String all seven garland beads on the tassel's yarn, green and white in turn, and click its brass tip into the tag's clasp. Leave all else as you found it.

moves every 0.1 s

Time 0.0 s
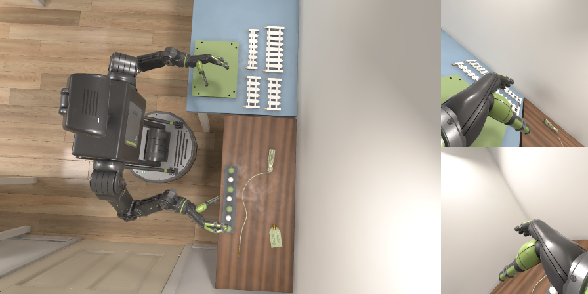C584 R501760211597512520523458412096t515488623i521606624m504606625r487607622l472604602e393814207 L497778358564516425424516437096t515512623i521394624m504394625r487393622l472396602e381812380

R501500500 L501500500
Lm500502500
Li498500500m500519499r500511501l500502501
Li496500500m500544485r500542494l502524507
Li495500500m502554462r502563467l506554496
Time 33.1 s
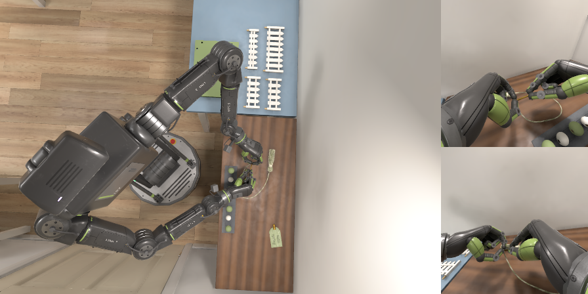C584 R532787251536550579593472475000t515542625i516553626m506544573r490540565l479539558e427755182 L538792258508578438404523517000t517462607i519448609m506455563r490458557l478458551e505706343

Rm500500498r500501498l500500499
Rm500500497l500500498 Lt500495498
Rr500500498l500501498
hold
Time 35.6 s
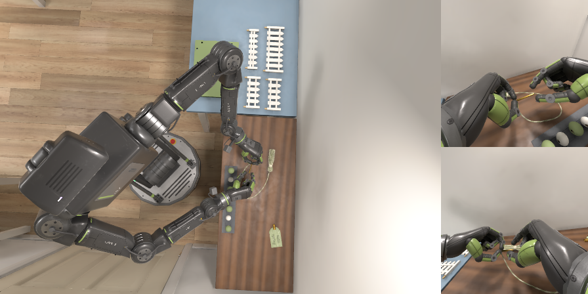C584 R531786248536550579593472475006t515532624i515562626m506544574r490541566l478540559e426755179 L538792258508578438404523517000t516463607i519449607m506455563r490458557l478458551e505706343

hold
hold
hold
R502503501505497500500t500504500i500495500 Lt501494497i501505498
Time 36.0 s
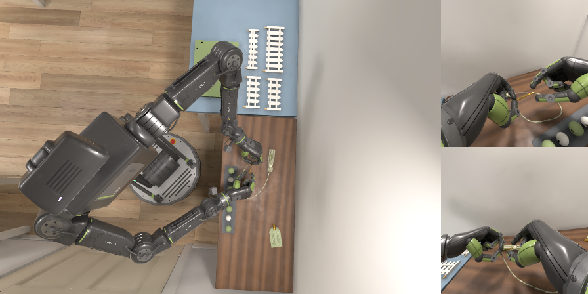C584 R531786248536549580593472476006t515532624i515562626m506544574r490541566l478540559e426755179 L538792258508578438404523517000t516463607i519449607m506455563r490458557l478458551e505706343

R504507502509493500500
R505508502510492499500t500504500i501495500
R504507502510493499500t500504500i501495500
R501504502506495500500i501495500
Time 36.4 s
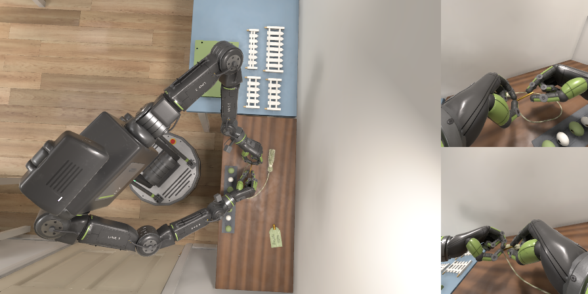C584 R533789250527536589595474482000t515537624i516556626m506544574r490541566l478540559e431753186 L538792258508578438404523517000t516463607i519449607m506455563r490458557l478458551e505706343

Rt500504500i501495499
Rt500504500i500496499
Rt500501500i500499500 Lt501493496i500504498
Rt500502499i500496499m500500498r500500499
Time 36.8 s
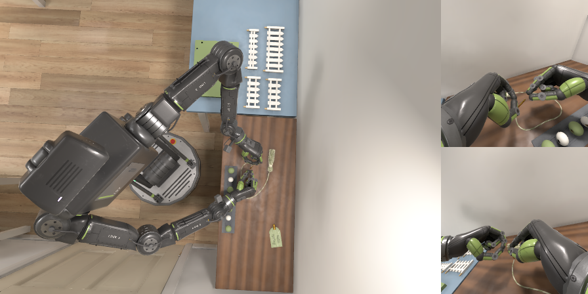C584 R533789250526536590595475483000t515540624i516553626m506544574r490541566l478540559e431753187 L538792258508578438404523517000t516461606i519450607m506455563r490458557l478458551e505706343

Rt500503499i501495499m500500497r500500497l501500498 Lt502494497i501504498r500499499
Rm500500497 Lt502494497i501505497
Rm500500497r500500497l500500498 Lt502493497i501506497
Lt502492496i501506496m500500499
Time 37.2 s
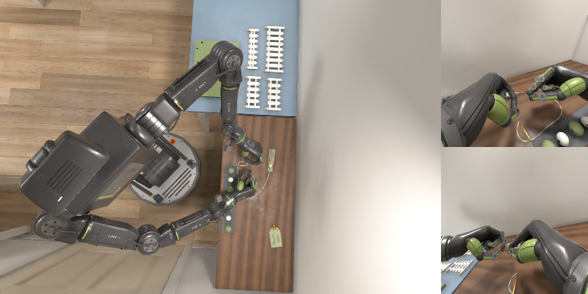C584 R533789250526536590595475483000t515539624i517551625m506544570r490541563l479540557e431753187 L538792258508578438404523517000t516460606i519450607m506455563r490457556l478458551e505706343

Ri500496499l500500499 Lt502491495i501507495
Rm500500499 Lt502492496i501506496m500499498r499499499l500499499
Lt501498499i499501499m500499498r499499498l500499498
Lt501499499i499500500m500500501r500501500l501500501
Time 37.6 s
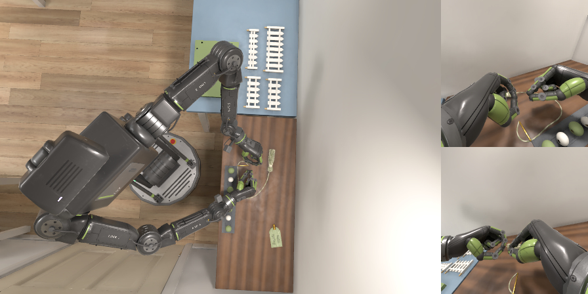C584 R533789250526536590595475483000t515539624i517551625m506544569r490541562l479540556e431753187 L538792258508578438404523517000t517460606i520450607m506454561r489456555l478457550e505706343

Lt501500499m500501504r500502503l501502503
Lm500501505r500502504
Lm500501504r500501503l501501503
Lr500500502
Lm500500502
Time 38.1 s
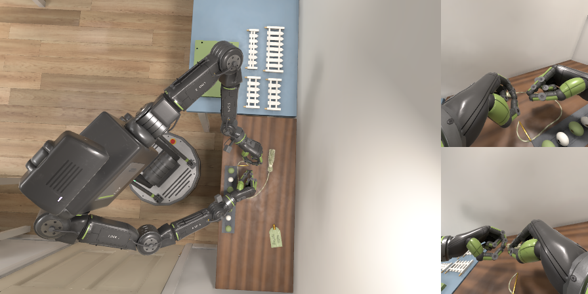C584 R533789250526536590595475483000t515539624i517551625m506544569r490541562l479540556e431753187 L538792258508578438404523517000t517461606i520449607m506456567r490458560l479460554e505706343

Lr500500501
Ri501497499
hold
hold
Lt500498499
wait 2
Rt500502499i500498499 Lt501498499
R498499499t500498499i499503500m500500502r500500501l500500501 Li499501499
Rt500493500i498509500m500500504r500500502l500500502
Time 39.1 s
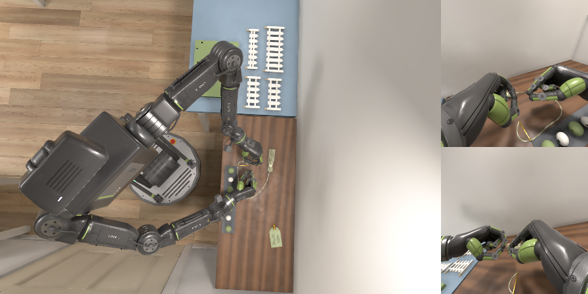C584 R533789249526536590595475483000t515539624i517552625m506544570r490540562l479540556e431753187 L538792258508578438404523517000t517461606i520449607m506456568r490458560l479460554e505706343

Rt500492500i498511500m500500505
Ri499508500r500500502l500500502
Rr500500502
hold
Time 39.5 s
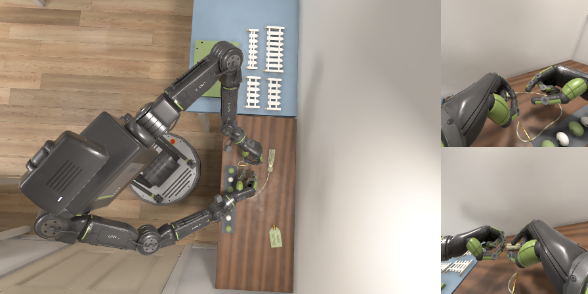C584 R533789249526536590595475483007t515531624i515562625m506544575r490540566l478540559e431753187 L538792258508578438404523517000t517461606i519449607m506456568r490458560l479460554e505706343

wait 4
Rt500501500
R497497498
R496495493
R496495491
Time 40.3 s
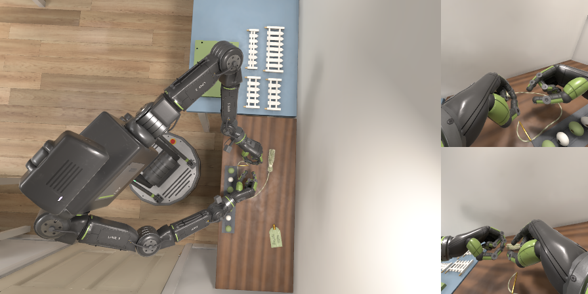C584 R532789248526536590595475483006t515532624i515562625m506544575r490540566l478540559e431752185 L538792258508578438404523517000t517461606i519449607m506456568r490458560l479460554e505706343

hold
hold
hold
hold
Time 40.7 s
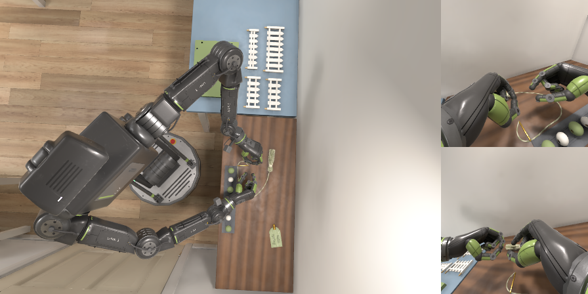C584 R532788247526536590595475483006t515532624i515562625m506544575r490540566l478540559e430752184 L538792258508578438404523517000t517461606i519449607m506456568r490458560l479460554e505706343

hold
hold
R491493500 L498499499503507500500i501500500l500500501e498498501
R483486500 L498500499505514499500t501502500i500496501m500500502r500500502l500500502
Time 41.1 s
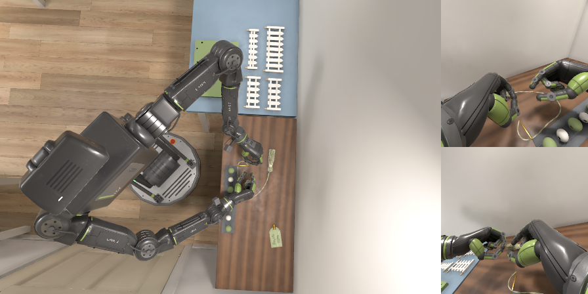C584 R530787247526536590595475483006t515532624i515562625m506544575r490540566l478540559e429752182 L537793258503580439406523524000t517461606i520449607m506456568r490458561l479460555e505706343

R477482500 L498501499506516499500t501506501i499491501m500501504l500500503
R475480501 L497502499507516500500t500506502i498491501m500500505r500500502l500500502
R478483501 L497501499507516499500t500504500m500500504r500500502l500500502
R484487501 L498501500506515499500r500500502
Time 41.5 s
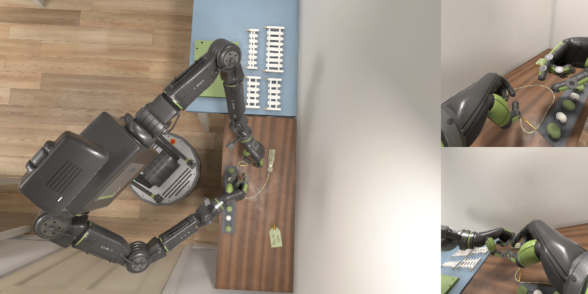C584 R521779247526536589595475483006t515532624i515562625m506544575r490540566l478540559e422753171 L536794258491585449415520549004t518467607i518439608m506456574r490458563l478460558e503704344

R491493501 L498501500505512500500
R496497501 L498500499504509500500r500501501l500501501
L499500500503507499500r500501501e496509505
L499499499502506499500l501501501
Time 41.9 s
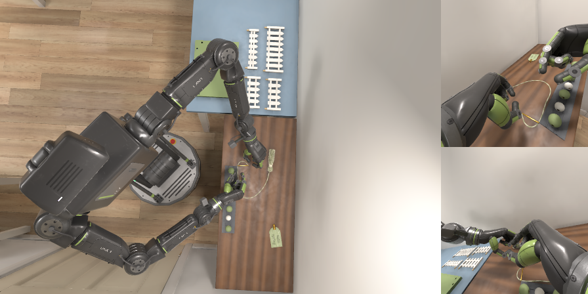C584 R520778247526536589595475483006t515532624i515562625m506544575r490540566l478540559e421753169 L536795258485588455423518561004t518467606i518439608m506456574r490459565l478461559e501707347

Re502500502 L498499498503506500500r500501501e496511504
L497501499504508500500
L497499497503509499500
L497499497503510500500
